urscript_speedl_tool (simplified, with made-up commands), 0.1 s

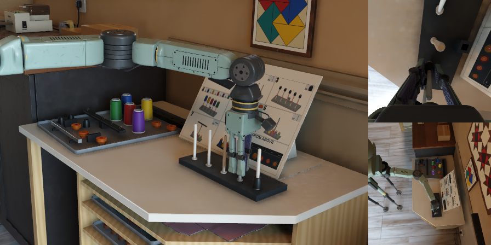R 155 480 1176, 0 100 0, 66 0 75, 22. Base. Camera 538, 1 30 95, 100 -2 0

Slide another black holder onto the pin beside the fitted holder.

speedl(in_tool([0.003, -0.003, 0.052, 0.00, 0.00, 0.00]), a=5)
rq_move(252)
set_base([0.000, 0.000, 0.00])
